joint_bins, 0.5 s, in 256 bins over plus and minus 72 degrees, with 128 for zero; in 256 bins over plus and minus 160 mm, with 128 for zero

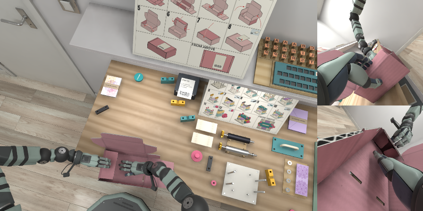R joints 96 24 37 96 0 -21 -112, 413 -39 760, -1 12 -99, -17 98 12, 25, tips 47 87 63, 23 121 81, 4 129 85, -15 122 82. L joints 105 56 24 119 -22 -18 -116, 375 111 845, 11 -49 -86, -18 84 -51, 50, tips 13 -9 104, 18 -71 105, 3 -73 105, -10 -70 102. Torso joints 709. Base. Camera 363 -197 1980, 33 14 -94, 35 -94 -1

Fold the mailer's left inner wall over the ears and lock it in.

128 128 128 128 128 128 128 32 128 128 128 128 128 128 128 128 128 128 128 128 136 118 129 132 144 143 135 85 128 123 127 128 131 128 128 129 128 128 131 128 127 128 128 128
